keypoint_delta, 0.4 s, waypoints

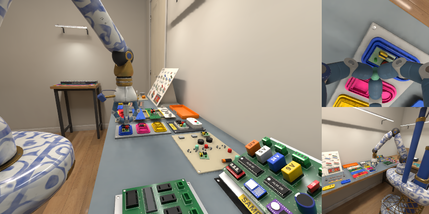R -132 213 543, 1 100 0, -25 0 97, 8, tips 0 -13 132, 11 6 133, -10 6 133. Base. Camera 265, 0 26 97, 100 -2 0

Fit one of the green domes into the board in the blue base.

R500526501498501507502501491t500502499i499499499m502499499 B500500500
